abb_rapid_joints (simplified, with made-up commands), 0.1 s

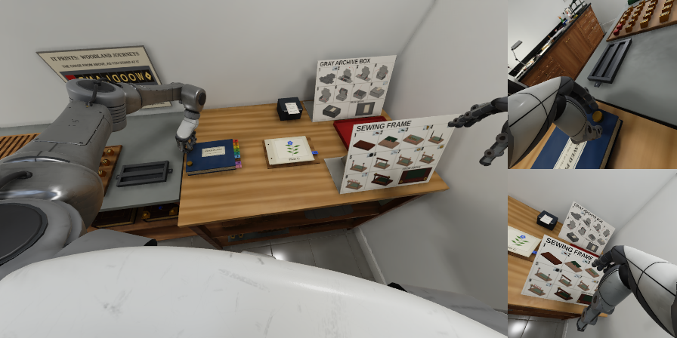R joints 6 136 -28 135 73 -18 60, 488 -466 1253, 0 0 -100, 100 0 0, 104, tips 9 -10 133, 25 112 135, 7 113 135, -11 113 131. L joints 67 48 -91 49 -83 98 -7, 597 395 942, 1 0 -100, 94 -33 1, 33, tips 15 -26 134, 26 -75 135, 7 -75 135, -11 -43 71. Torso joints 880. Base. Head 9 57. Camera 125 10 1565, 53 9 -84, 16 -99 0
T_ROB_R: MoveAbsJ [6.5,135.8,-28.1,134.6,73.3,-18.2,60.2], v10, fine, tool0;
T_ROB_R: g_MoveTo 103.7;
T_ROB_R: Set_thumb [8.8,-10.0,133.1];
T_ROB_R: Set_index [24.9,112.2,134.9];
T_ROB_R: Set_middle [6.5,112.7,135.3];
T_ROB_R: Set_ring [-11.4,113.1,131.3];
T_ROB_L: MoveAbsJ [66.7,48.1,-90.8,48.8,-83.4,98.5,-6.9], v10, fine, tool0;
T_ROB_L: g_MoveTo 33.1;
T_ROB_L: Set_thumb [14.5,-25.6,133.8];
T_ROB_L: Set_index [26.1,-74.9,135.4];
T_ROB_L: Set_middle [6.8,-75.0,135.1];
T_ROB_L: Set_ring [-10.8,-43.1,71.1];
Set_torso [879.9];
Set_base [0.0,0.0,0.0];
Set_head [9.2,57.3];

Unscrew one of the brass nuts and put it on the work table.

T_ROB_R: MoveAbsJ [6.5,135.8,-28.1,134.6,73.3,-18.1,60.2], v10, fine, tool0;
T_ROB_L: MoveAbsJ [70.4,50.3,-96.0,62.1,-95.4,93.7,-20.8], v600, fine, tool0;
T_ROB_L: Set_thumb [14.7,-25.9,133.7];
T_ROB_L: Set_index [26.5,-74.9,134.9];
T_ROB_L: Set_middle [6.8,-75.4,134.8];
T_ROB_L: Set_ring [-10.8,-43.1,71.3];
